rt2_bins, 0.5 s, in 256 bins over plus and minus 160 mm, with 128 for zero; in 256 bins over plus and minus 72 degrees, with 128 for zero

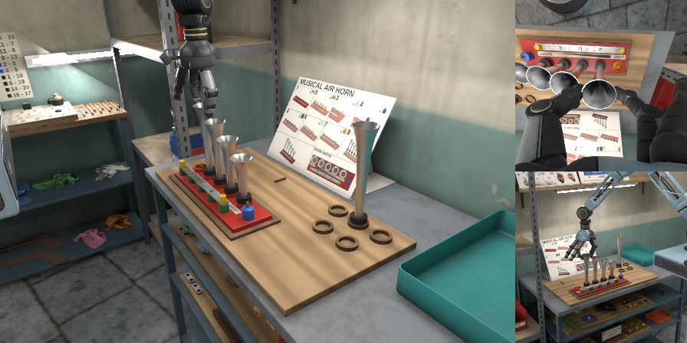R 629 359 257, -1 0 -100, 3 100 0, 43, tips 0 -38 176, 30 123 158, 0 28 178, -30 122 159. Base. Camera 210 -593 523, 48 77 -42, 84 -54 -4

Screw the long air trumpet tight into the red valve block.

0 129 127 127 128 127 30 210 128 131 127 128 119 134 128 122 126 128 119 135 128 128 128
